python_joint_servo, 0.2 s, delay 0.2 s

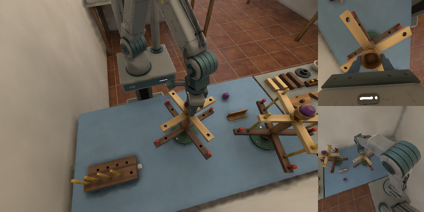R joints -30 18 -10 108 3 54 118, 488 168 289, 1 -1 -100, -99 17 -1, 57. Torso joints 550. Base. Camera 767 -11 799, -53 9 -84, 24 97 -5
arm.servo_j([-0.529, 0.322, -0.179, 1.887, 0.059, 0.935, 2.067])
arm.gripper.move(0.057)
torso.move(0.550)
base.move(0.000, 0.000, 0.000)

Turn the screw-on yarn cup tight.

arm.servo_j([-0.655, 0.332, -0.332, 1.888, 0.126, 0.938, 2.838])
arm.gripper.move(0.068)
